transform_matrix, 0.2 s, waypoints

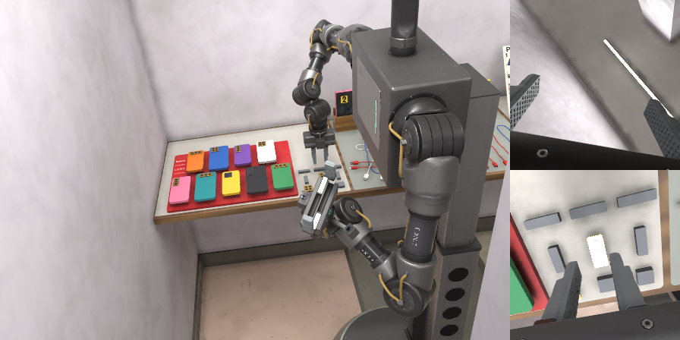R 200 -425 923, 0 0 -100, -100 2 0, 31. L 319 329 1371, 6 55 83, -52 -69 50, 110. Base. Camera 425 1081 1972, 1 -82 -57, -99 7 -13
right matrix: -0.025 -1.000 -0.001 0.200 -1.000 0.025 0.002 -0.425 -0.002 0.001 -1.000 0.923; gripper: 0.031
left matrix: -0.852 -0.520 0.062 0.319 0.465 -0.695 0.549 0.329 -0.242 0.497 0.833 1.371; gripper: 0.110
base: 0.000 0.000 0.000

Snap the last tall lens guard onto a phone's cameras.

right matrix: -0.024 -1.000 -0.001 0.199 -1.000 0.024 0.003 -0.415 -0.003 0.001 -1.000 0.900
left matrix: -0.851 -0.521 0.061 0.318 0.465 -0.695 0.549 0.329 -0.244 0.496 0.833 1.370
